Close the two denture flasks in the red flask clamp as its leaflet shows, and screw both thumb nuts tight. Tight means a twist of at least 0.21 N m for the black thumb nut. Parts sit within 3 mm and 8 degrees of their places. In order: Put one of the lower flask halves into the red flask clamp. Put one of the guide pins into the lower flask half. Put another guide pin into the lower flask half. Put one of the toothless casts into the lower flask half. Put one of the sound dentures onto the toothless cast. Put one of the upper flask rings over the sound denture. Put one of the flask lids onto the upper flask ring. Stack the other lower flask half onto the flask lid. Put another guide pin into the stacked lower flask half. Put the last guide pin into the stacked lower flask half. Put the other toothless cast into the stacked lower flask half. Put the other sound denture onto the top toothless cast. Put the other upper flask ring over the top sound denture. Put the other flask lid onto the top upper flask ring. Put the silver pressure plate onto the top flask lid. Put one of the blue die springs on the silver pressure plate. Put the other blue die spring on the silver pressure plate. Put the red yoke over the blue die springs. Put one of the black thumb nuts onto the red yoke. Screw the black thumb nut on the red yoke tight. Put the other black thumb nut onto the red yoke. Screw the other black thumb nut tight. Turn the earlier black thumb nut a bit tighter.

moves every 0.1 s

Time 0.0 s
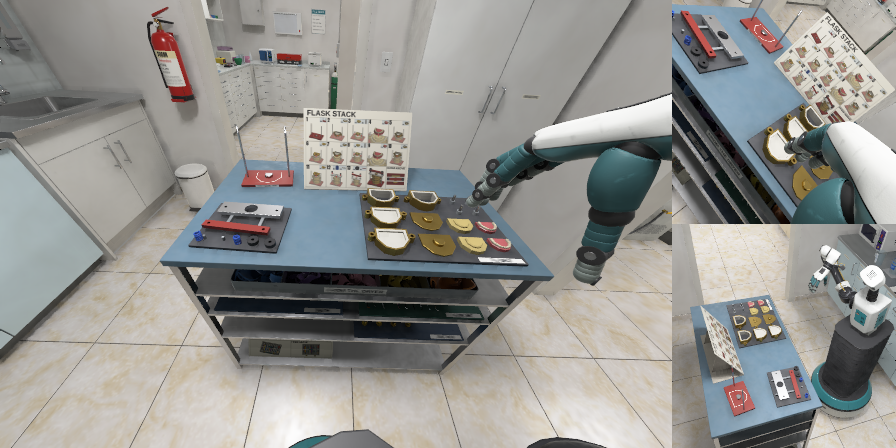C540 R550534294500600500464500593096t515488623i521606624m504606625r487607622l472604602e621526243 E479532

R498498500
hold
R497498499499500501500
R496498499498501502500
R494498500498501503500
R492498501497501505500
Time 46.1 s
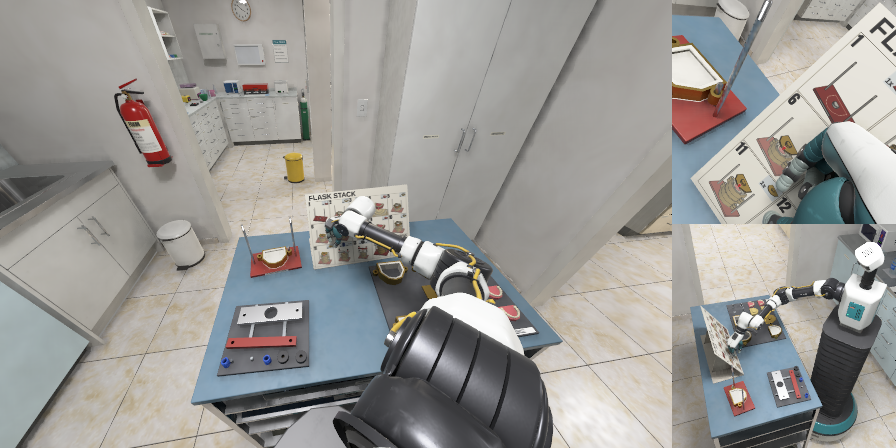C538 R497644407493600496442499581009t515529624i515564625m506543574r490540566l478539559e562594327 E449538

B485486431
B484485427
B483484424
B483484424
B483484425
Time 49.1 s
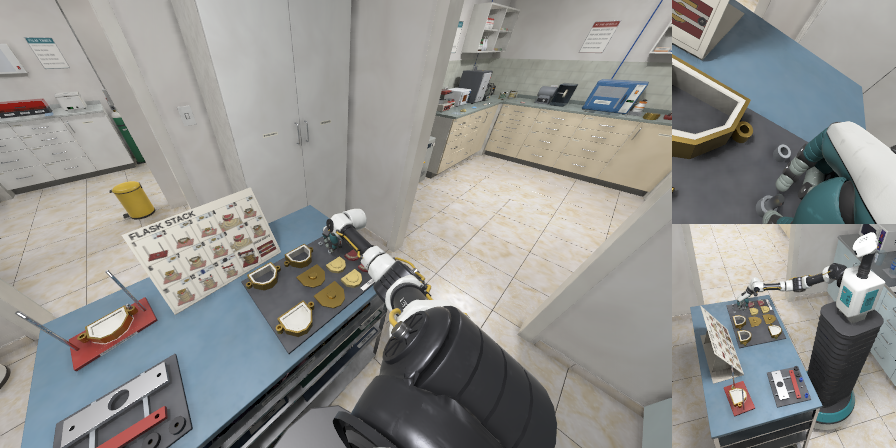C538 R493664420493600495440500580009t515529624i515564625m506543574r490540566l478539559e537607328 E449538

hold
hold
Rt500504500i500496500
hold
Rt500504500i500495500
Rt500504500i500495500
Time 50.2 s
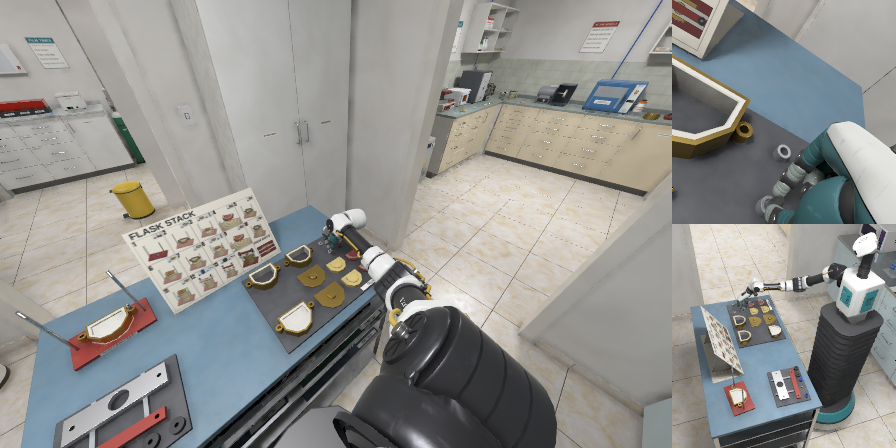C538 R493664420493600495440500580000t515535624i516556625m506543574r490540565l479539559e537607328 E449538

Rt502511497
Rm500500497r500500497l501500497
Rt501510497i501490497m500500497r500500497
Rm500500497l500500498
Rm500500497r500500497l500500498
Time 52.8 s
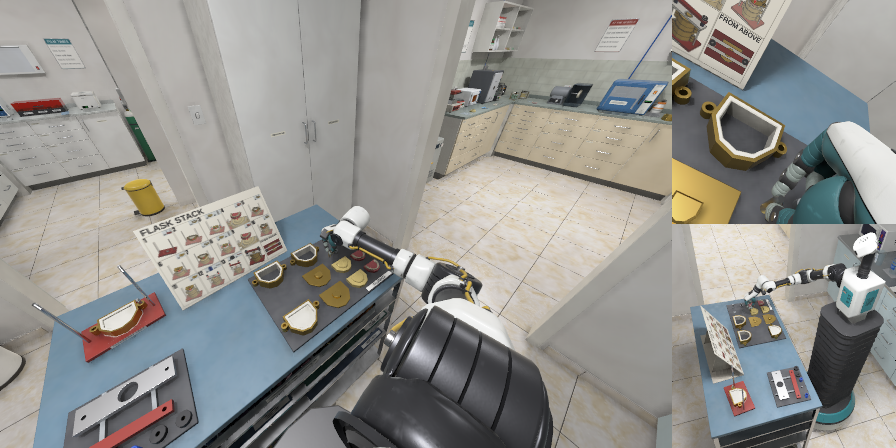C538 R493651403493600494441500581000t515536624i517556625m507545563r490542556l478542551e560601323 E449538

B508511545
Rt502510497r500501499 B509514554
B509515561
B510517568
B511518572
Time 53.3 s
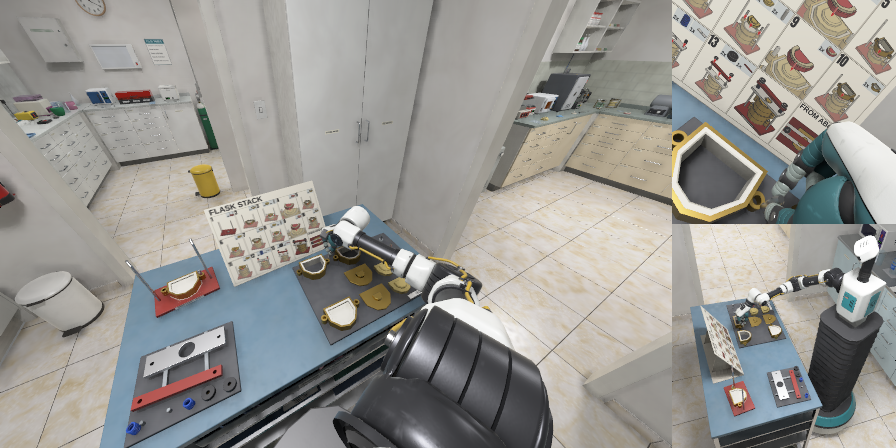C538 R493651403493600494441500581000t515536624i517556625m507545563r490543556l478542551e557601324 E449538

B512520576
R499498499 B512520578
B512520579
B512520579
B512519577
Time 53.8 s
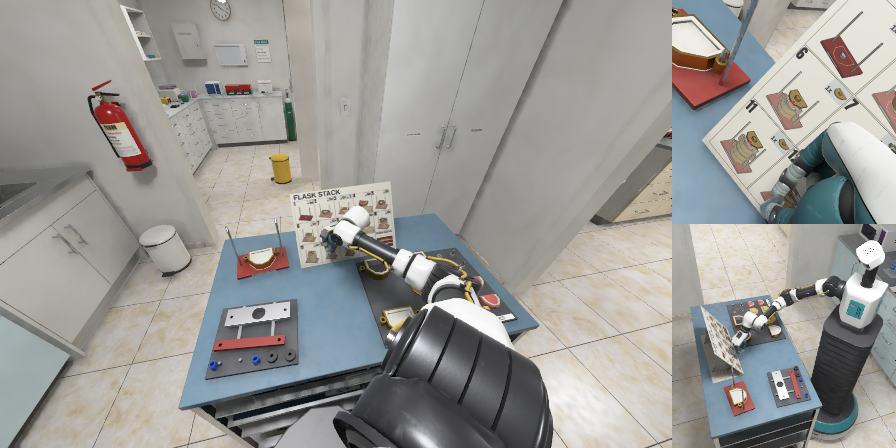C538 R493651403493600494441501581000t515536624i517556625m507545563r490543556l478542551e561601322 E449538

B512518573
B511518569
B510516563
B509514556
B507512547
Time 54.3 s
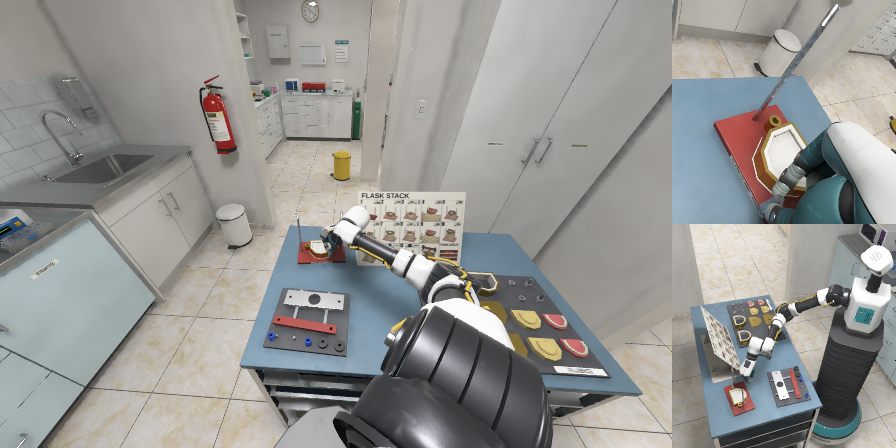C538 R493651403493600494441501581000t515536624i517556625m507545563r490543556l478542551e559601323 E449538

B506509538
B504507528
B503504517
B501502507
hold
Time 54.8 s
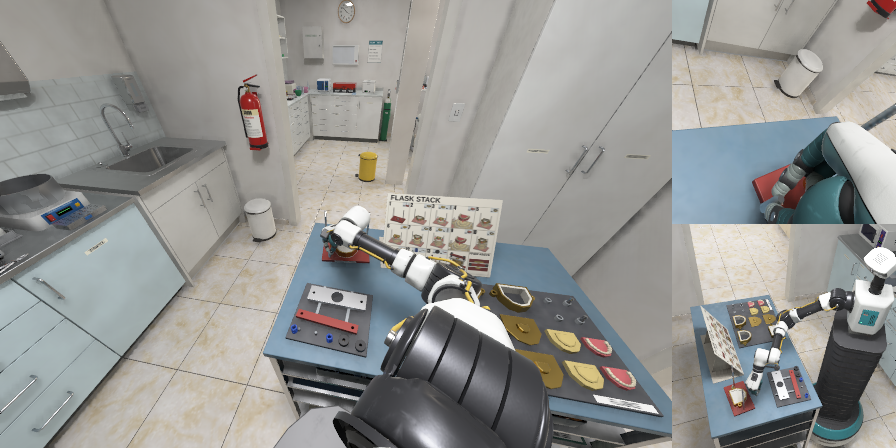C538 R493651403493600494441501581000t515536624i517556625m507545563r490543556l478542551e562601323 E449538

Rt503511497i501491497
hold
hold
hold
R505499509
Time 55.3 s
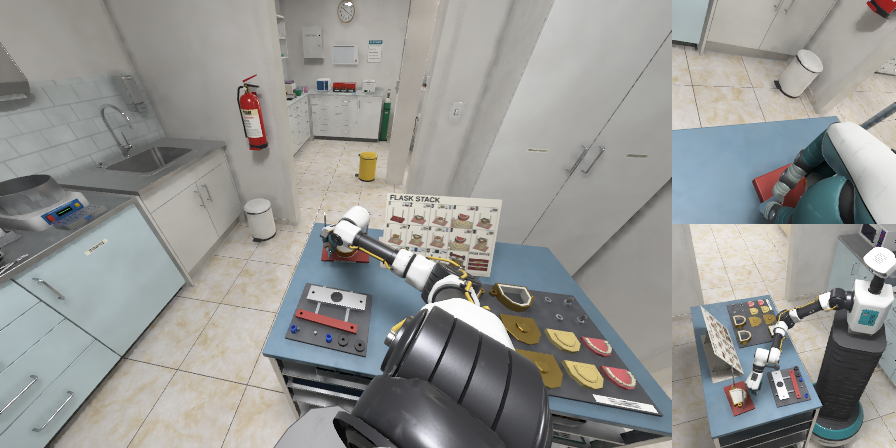C538 R493651403493600494441500581000t517536624i516556626m507545562r490543556l478542551e561601323 E449538

R512501520501500500500
R515502531t500510496i502489496
R515502538501501500500
R507502539502501500500
R498502534
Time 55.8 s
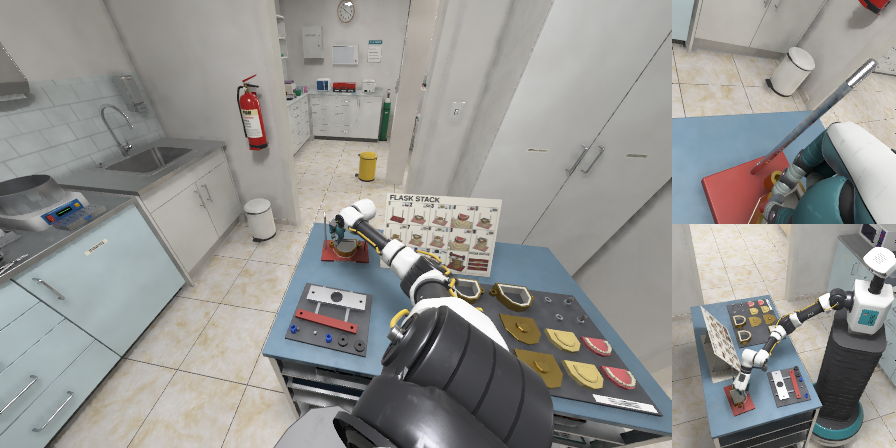C538 R499653420492600496442499581000t516536624i516556625m507545562r490543556l478542551e548602328 E449538

R489501526
R484500517501500500500
R489499507
hold
R500497498
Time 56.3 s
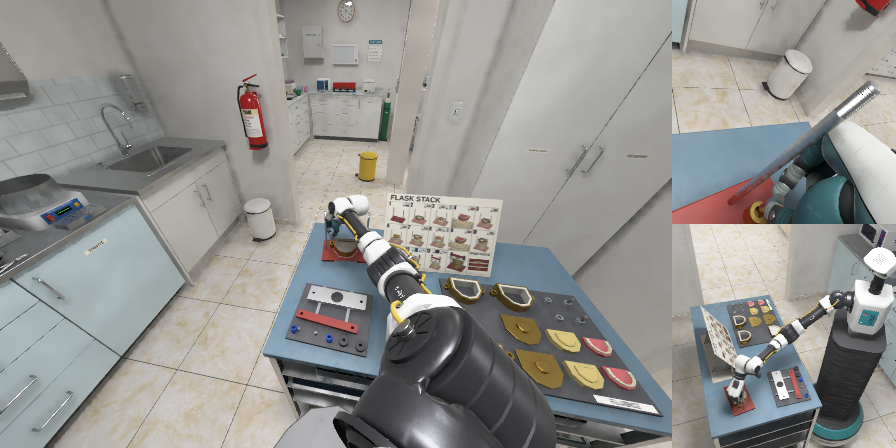C538 R495654429492600496442498581000t516536624i516556625m507545562r490543556l478542551e533600333 E449538

hold
R500498498
R501502497502500501500
R501506497503500501500
R501507497t500509497
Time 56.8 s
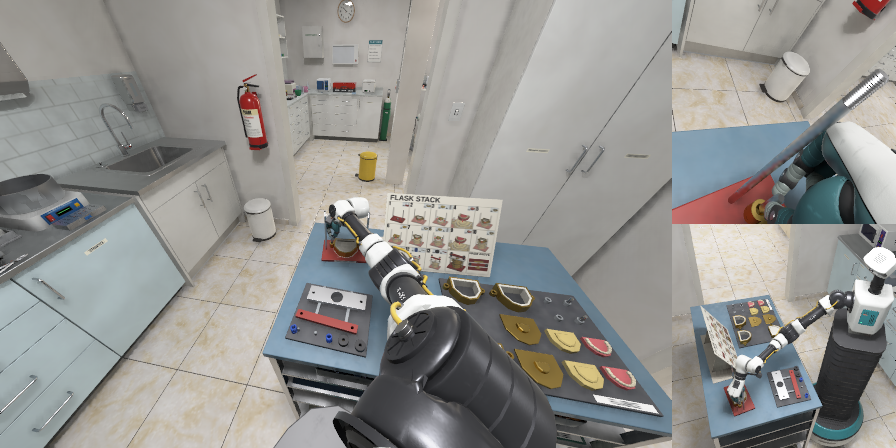C538 R495655429492600499442496581000t516536624i516556625m507545562r490543556l478542551e534602332 E449538

R500506497
hold
R500499498
hold
hold
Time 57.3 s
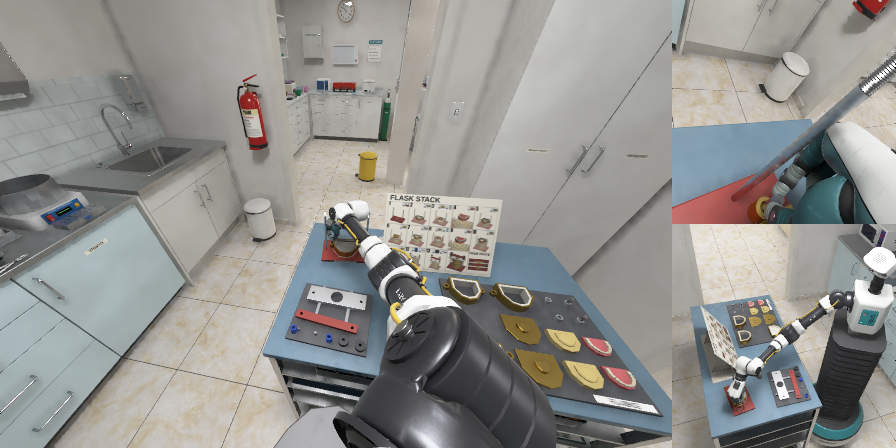C538 R495658429491600499442496581000t516536624i516556625m507545562r490543556l478542551e533602332 E449538

hold
hold
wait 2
R500497497
hold
hold
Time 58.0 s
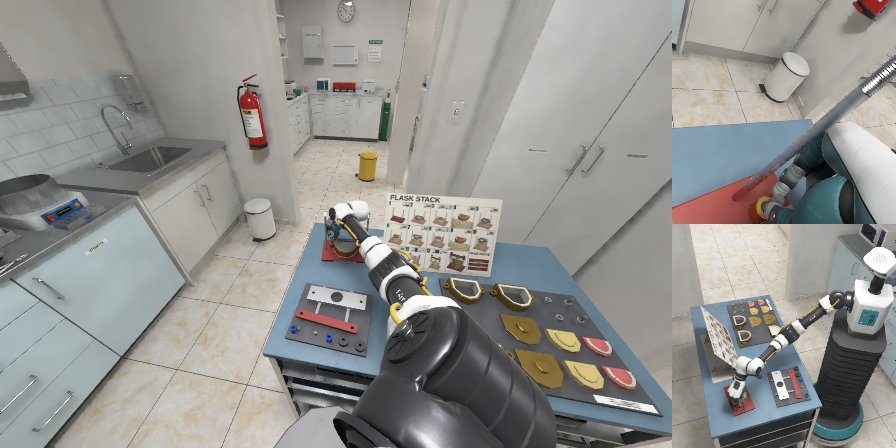C538 R495658428491600499442496581000t516536624i516556625m507545562r490543556l478542551e533602332 E449538

hold
R500503498
R500508497
R500506497
hold
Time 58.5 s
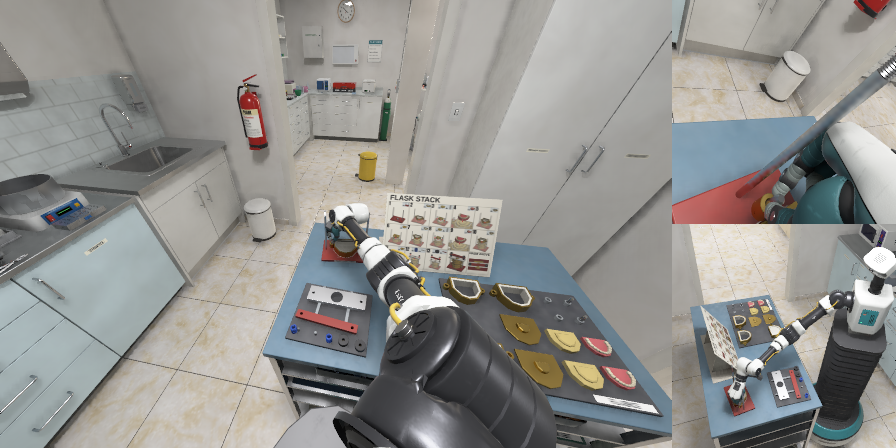C538 R495660428491600499442496581000t516536624i516556625m507545562r490543556l478542551e532603332 E449538

Rt499506498i501493497
Rt498503499i500496498m500500501r500500501l500500501
Rt499502499i500497499
Rt500501500i500499500
Rt501500500i500501500m500500499r500500499l500500499
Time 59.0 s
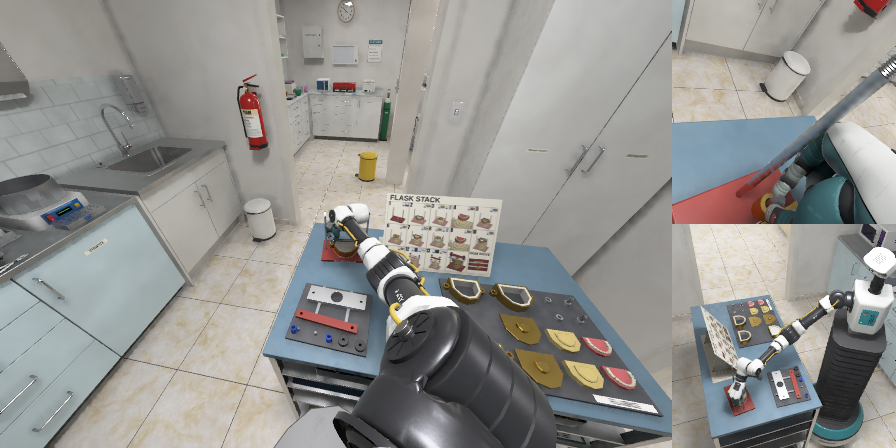C538 R495660428491600499442496581001t514535624i516557625m507545563r490543557l478542551e532603332 E449538

Rt501498500i500503500
Rt501496500i500504500
R500498498
Rt500498500i499504500m500500502r500498502l501498502
Rt500499500m500499507r500498506l501499502
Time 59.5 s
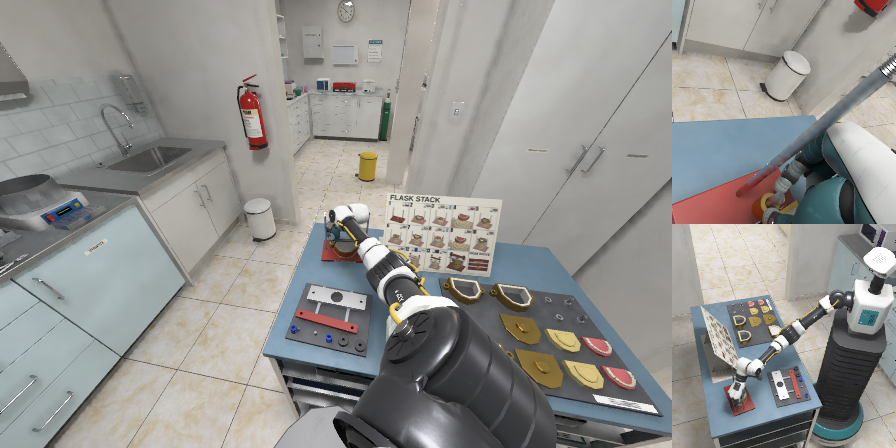C538 R495661428491600499442496581007t515531624i516562625m507545563r490542556l478541551e532603332 E449538

R500495498m500499505r500499505l501498506
R501485498m500500507r500500503l501499504
R504472497r500500502
R512461494m499500505r500500502l501499503
R519457489t500499500r500500502
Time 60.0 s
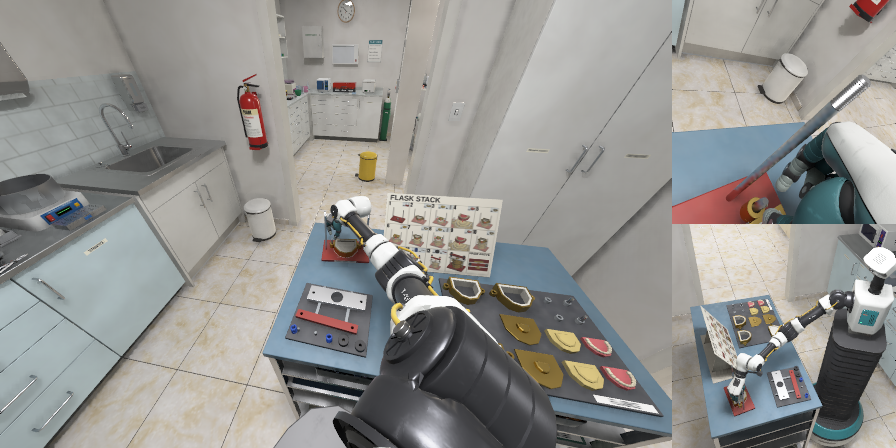C538 R498651427492600499442496581008t515531624i515564625m506544572r490541562l479539557e540601331 E449538

R521458483500499500500r500500502l500500502
R519463478500499499500m500500501r500500502l500500501
R511475475500499499500r500500502l500500501
R502488473500498499500r500500502l500500501
R492504473499498499500
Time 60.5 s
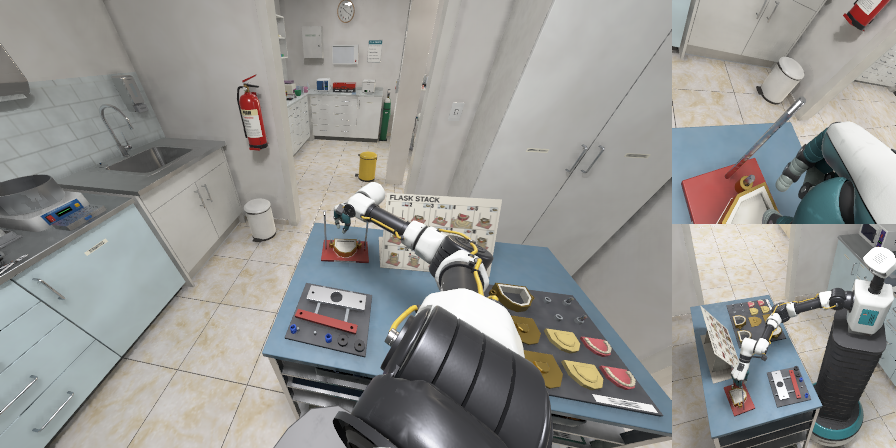C538 R504636418493600500441496580009t515530624i515564625m506543574r490540565l479539559e566586329 E449538

R485516476499498499500
R479529482500499499500
R476535488500499499500
R477532492
R483524495
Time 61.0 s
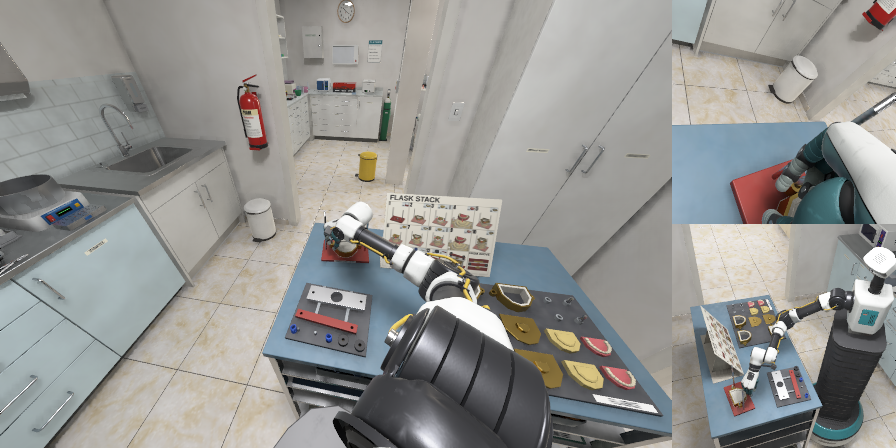C538 R495651408495600499439498579009t515530624i515564625m506543574r490541566l479539559e558602324 E449538

R491512497
R497503498
hold
hold
hold
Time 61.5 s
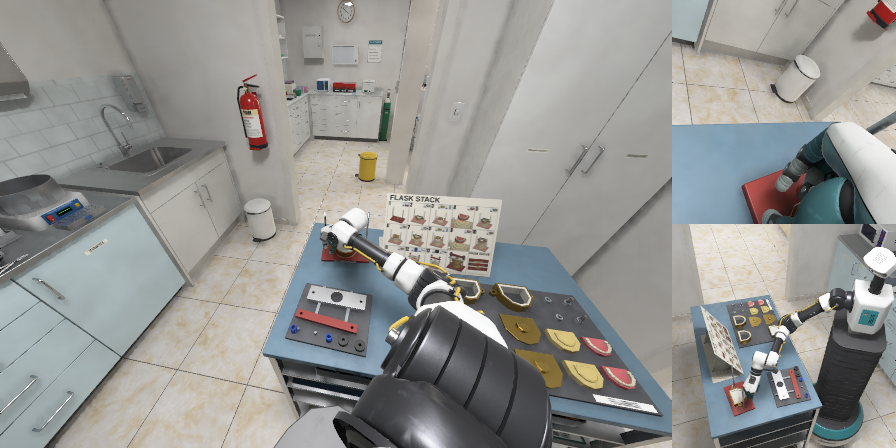C538 R492654408495600499438497579009t515530624i515564625m506543574r490541566l479539559e555606322 E449538

hold
R499498500
hold
hold
hold
B499500498
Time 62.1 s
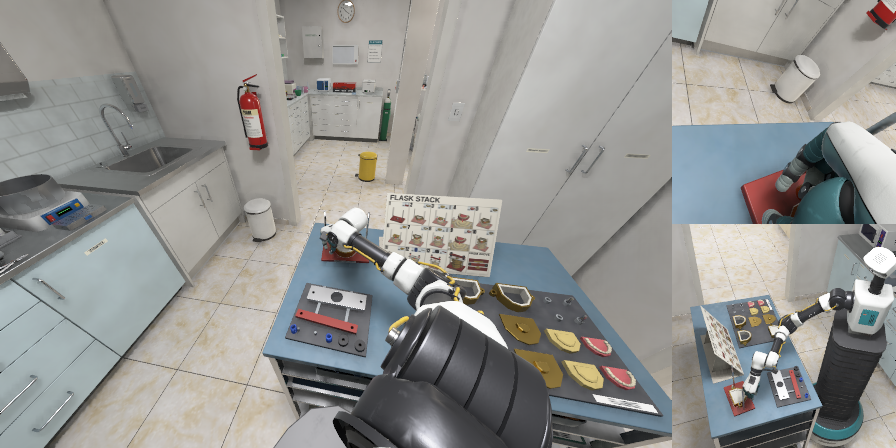C538 R492654408495600499438497579009t515530624i515564625m506543574r490541566l479539559e555606322 E449538

B497499491
B494497480
B491495469
B488493460
B485492450
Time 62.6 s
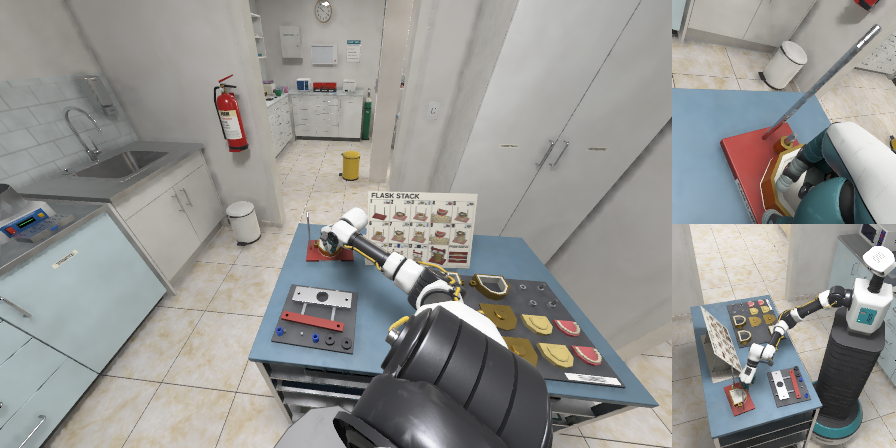C538 R493654408495600499439498579009t515530624i515564625m506543574r490541566l479539559e556606322 E449538

B483492442
B481491436
B479490430
B477489425
B476489421
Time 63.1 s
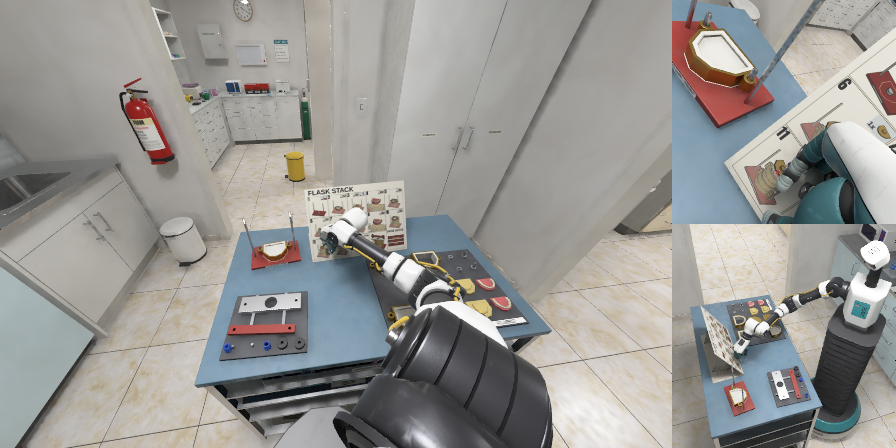C538 R492654408495600499438498579009t515530624i515564625m506543574r490541566l479539559e555606322 E449538

B476489421
R500498498 B476489421
B477489422
B478489425
B479490430
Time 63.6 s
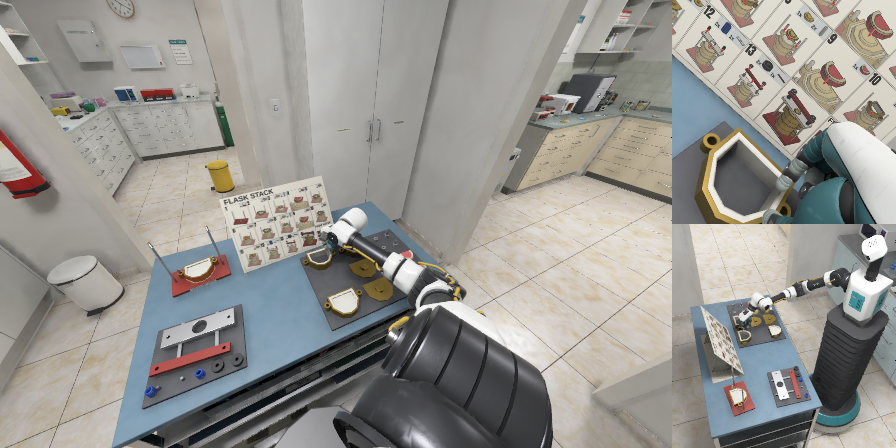C538 R492654408495600499438497579009t515530624i515564625m506543574r490541566l479539559e554606322 E449538

B481491436
B483492443
B485493452
B488494460
B492495470
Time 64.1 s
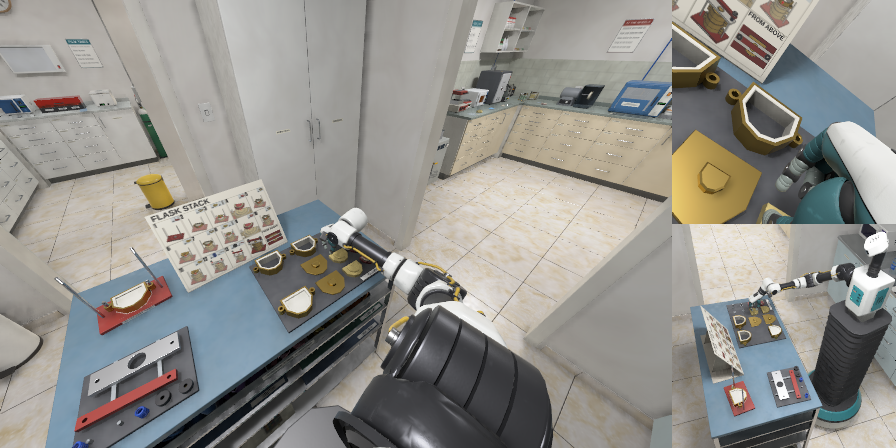C538 R492654408495600500438497579009t515530624i515564625m506543574r490541566l479539559e554606323 E449538

B495497480
B497499491
hold
hold
hold
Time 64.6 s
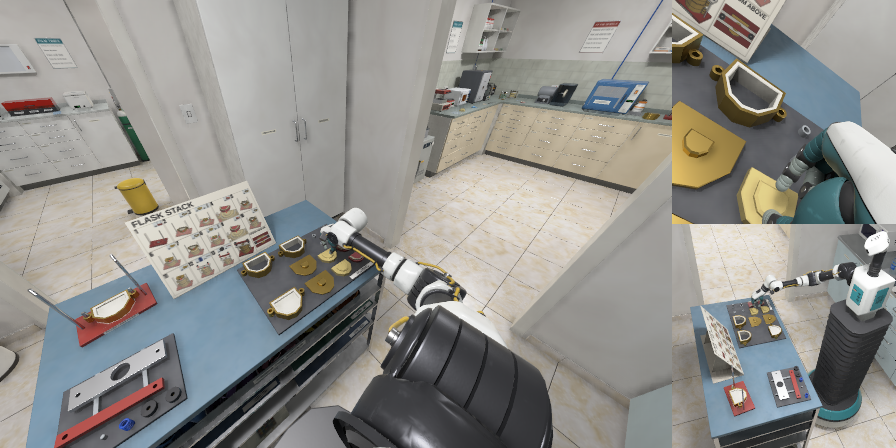C538 R492654408495600500438497579009t515530624i515564625m506543574r490541566l479539559e555606322 E449538

hold
hold
hold
hold
Rt500499501i500501501
Rt499493502i500510502m500501508
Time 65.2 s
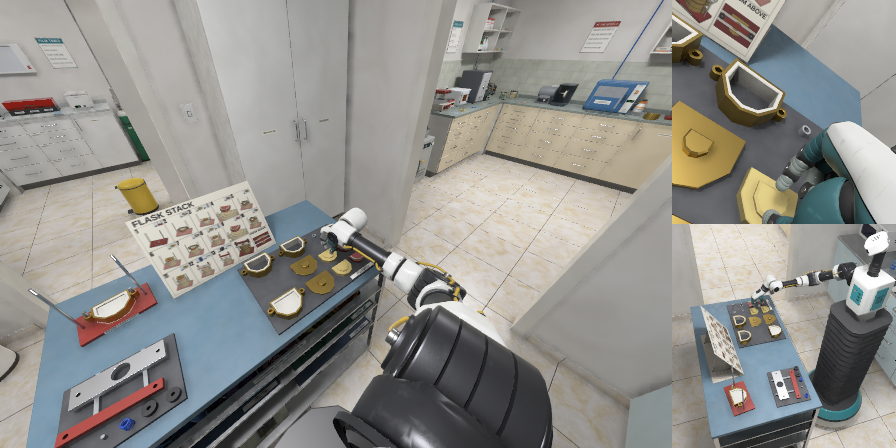C538 R492654408495600499438497579009t515530624i515564626m506543574r490541566l479539559e554606322 E449538

Rt499479502i500523502m499507527
Rt500469501i503530500m498533546
Rt501468497i506528497m499556540
Rt501478497i504518497m501554521
Ri505510497m502529503
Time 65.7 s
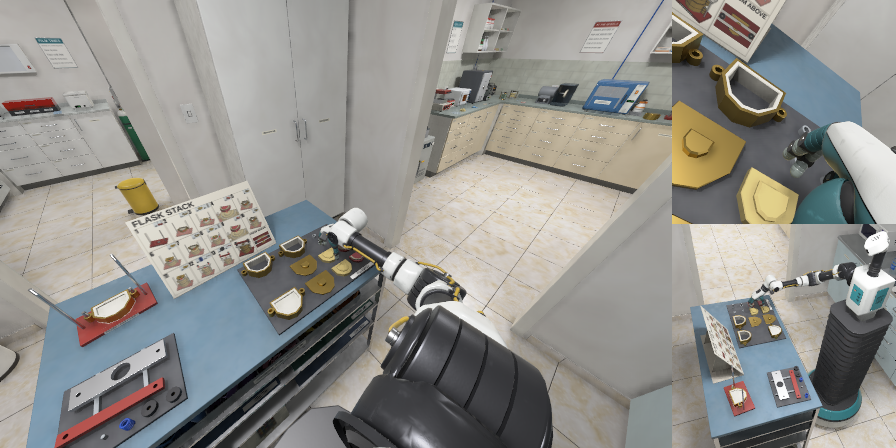C538 R492654408495600499438497579091t515492624i520602625m505595626r490541566l479539559e554606322 E449538

Rt500495499i504504499m502512499
hold
R500499499t500511501i501490501m500492500
R500502502500499499500i500485501m500487500
R500505504t500513500i500488500m500488500
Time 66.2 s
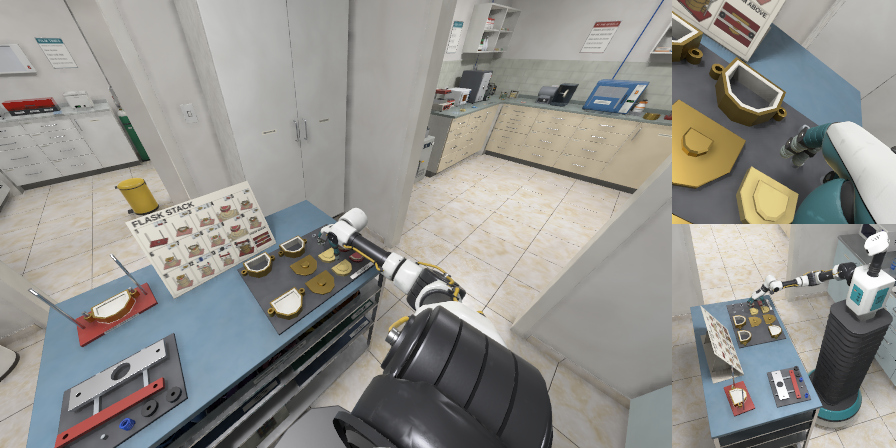C538 R492655409496600499438498578085t515497624i524595625m507597625r490541566l479539559e554606323 E449538

R499505505500499499500t500504500i500499500m500499500
R499505506501499498500t500510500i500497500m500496500r500500498l500501498
R499506506501498498500t500502500i500498500m500497500r500499500l501500500
R500506505500498498500
R500505503r500500501l500500501
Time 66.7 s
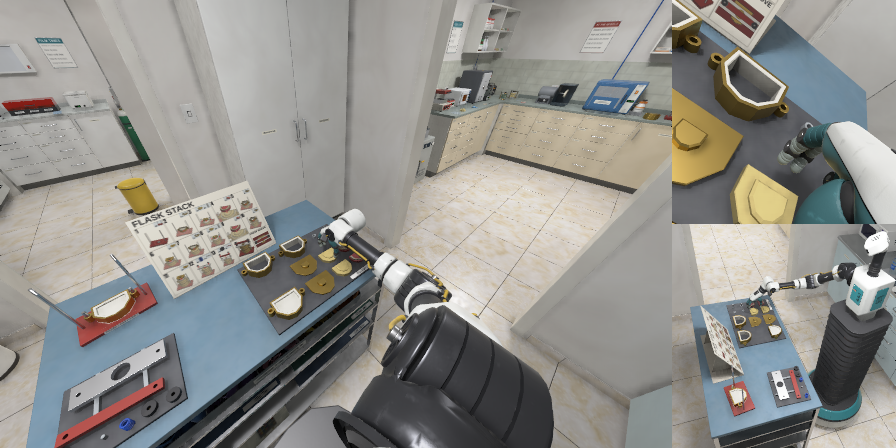C538 R492659412498600499436499577070t515505624i524590625m507591625r490540566l479539559e547609323 E449538

R500506501
R500510502501499499500
R500514502
R499515501
R500512500
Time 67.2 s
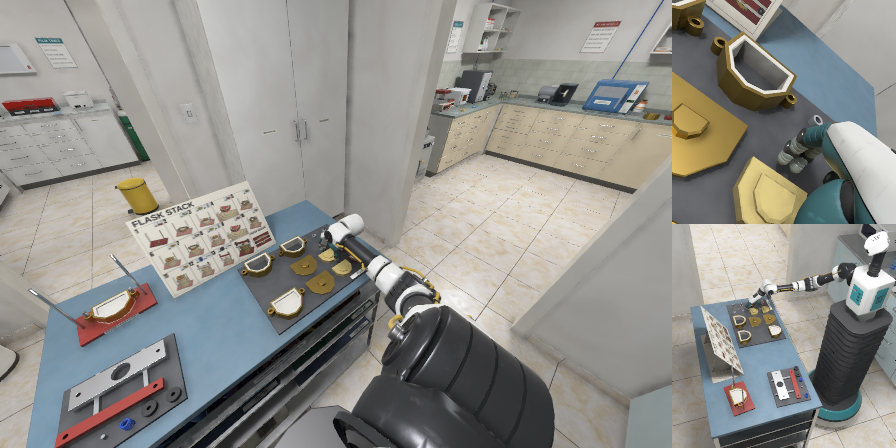C538 R493666414500600500435500576071t515504624i524590625m507590625r490540566l478539559e542611323 E449538

R500506499
hold
R500498498
hold
Rt500506500i500494500m500495500
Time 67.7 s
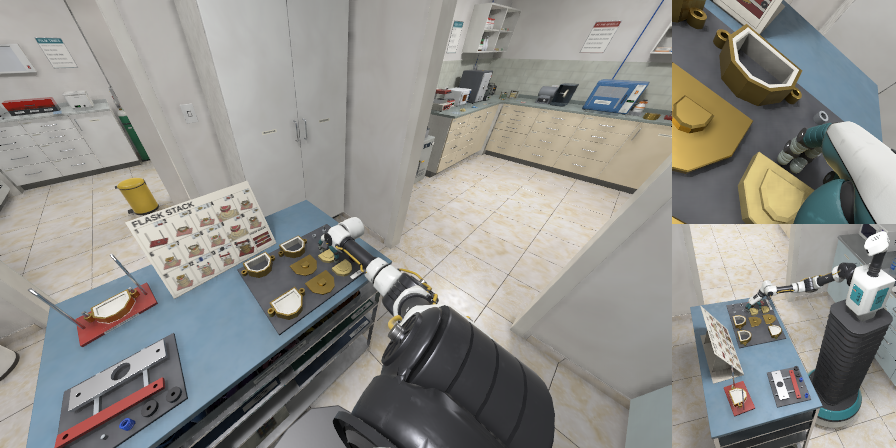C538 R493668414500600500435500576071t515504624i524590625m507590625r490540566l478539559e541611323 E449538

hold
Rt500506500i500495500m500495500
Rt500505500i500495500m500495500
Rt499500500i500495500m500495500
Rt500501500i500499500m499500500
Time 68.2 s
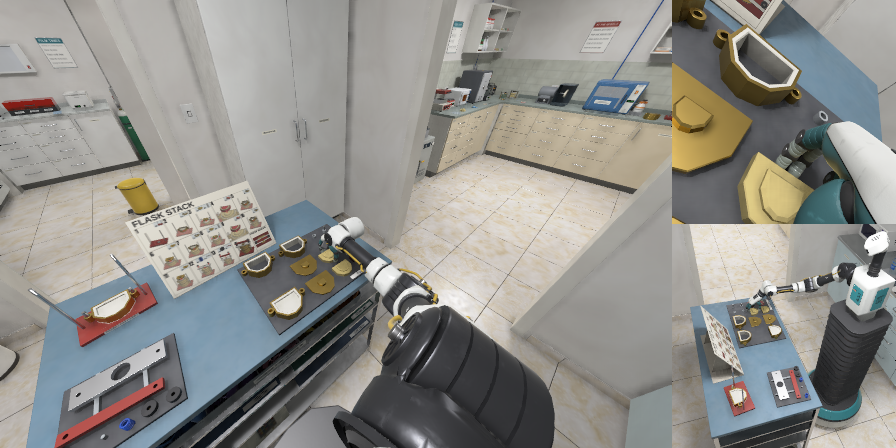C538 R493668414500600500435500576060t515509624i524583625m507583625r490540566l478539559e541611323 E449538

Rt500510500i500497500m500497500r500500499l501500499
Rt501520499i499494500m500494499r500500497l501500497
Rt502524497i499490499m500490498
R499498499i499489499r500500497l501500497
Rt502522497i499487499m500488498r500500497
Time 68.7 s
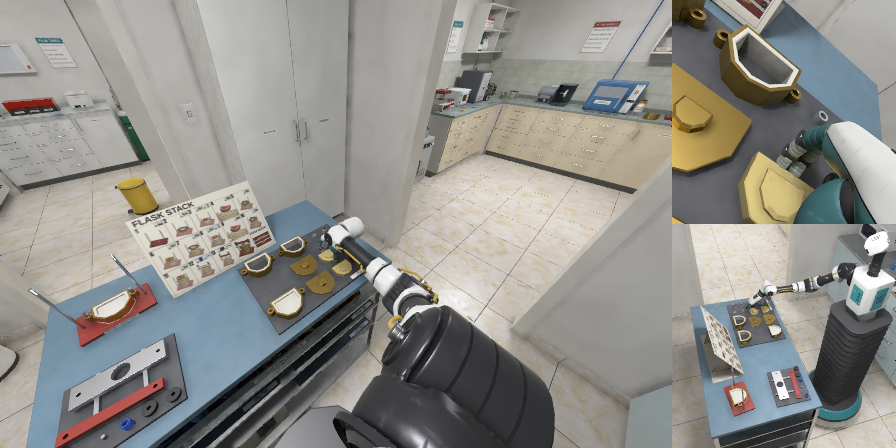C538 R493668414500600500435500576057t515512624i524583625m506584625r490540563l479539556e541611323 E449538

Rr500500497l500500498
Rr500500497l500500498
hold
R500497498i499488499r500501497l500501498
R500494499
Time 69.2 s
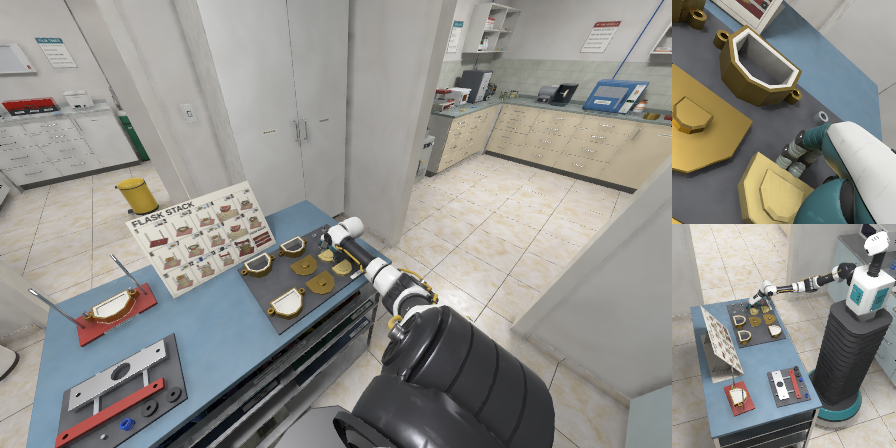C538 R493668414500600500435500576057t515511625i524583625m507583625r490540558l479540553e541611323 E449538

R500489499
R498485498500501500500r499501499l500501499
R495483495500502499500
R485481489500506499500
R475481482500510500500r500501499l500501499
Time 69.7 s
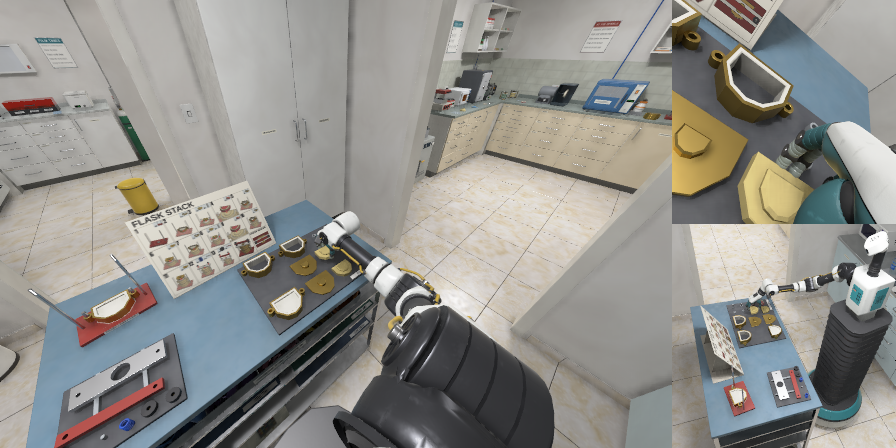C538 R488660411500600500440500580057t516511625i524583625m507583625r490541557l478541552e542611322 E449538

R465485476500513500500
R460489473500515500500
R458492473500516500500
R460493474500515500500
R466494478500513499500
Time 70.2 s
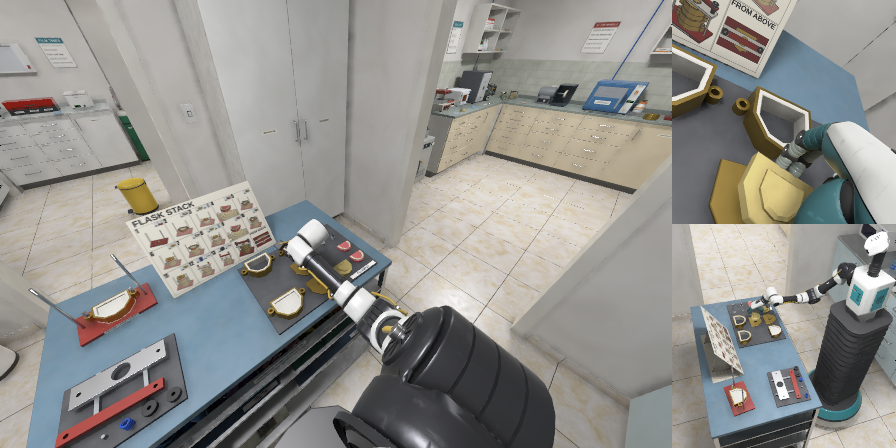C538 R468656398500600500464500593057t516511625i524583625m507583625r490542556l478542551e527622313 E449538

R476496484500509499500
R488497492500504500500
R498498497500501500500
hold
hold
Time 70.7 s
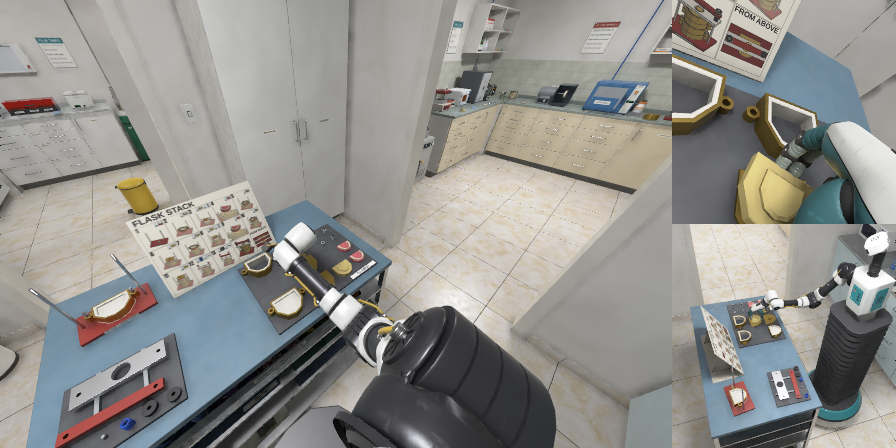C538 R463656395500600500470500595057t516511625i524583625m507583625r490542556l478542551e518624309 E449538

hold
hold
B502502504
B507508514
B514515529
B520522542
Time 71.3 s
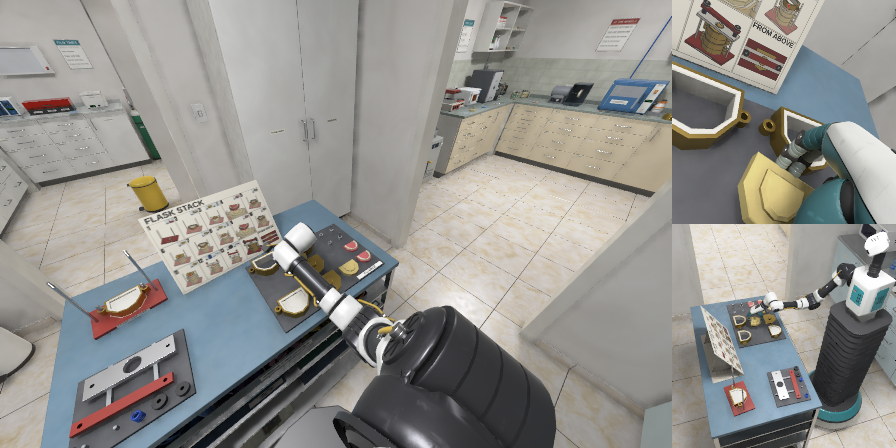C538 R462655395500600500470500595057t516511625i524583625m507583625r490542556l478542551e516624309 E449538

B526529554
B530535563
B532538570
B533540573
B533540572
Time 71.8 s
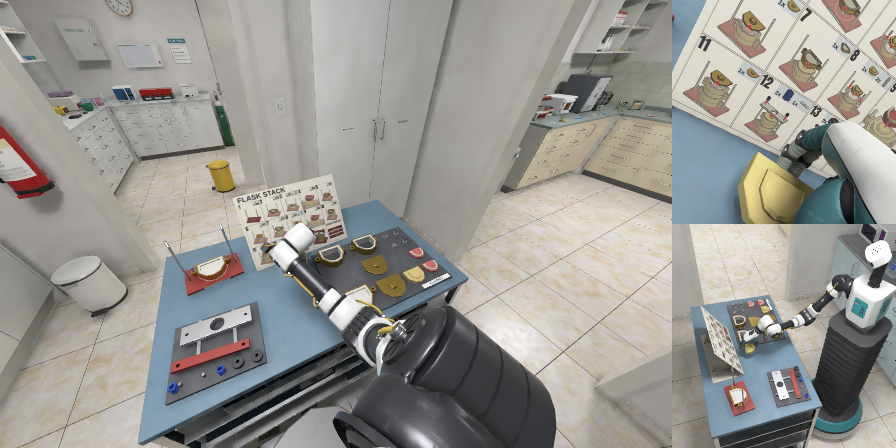C538 R463656394500600500470501595057t516511625i524583625m507583625r490542556l478542551e518624308 E449538

B531537569
B528533563
B525529553
B520522541
B514515529
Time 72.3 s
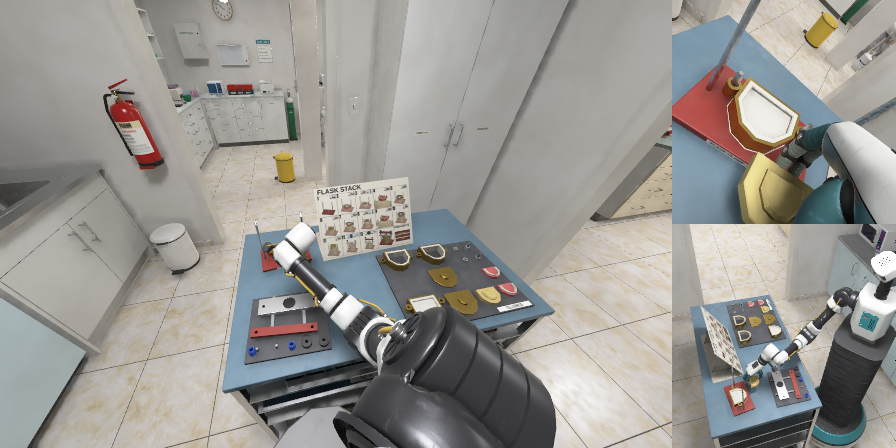C538 R465656395501600500470500595057t516511625i524583625m507583625r490542556l478542551e521624309 E449538

B507507515
hold
hold
hold
hold
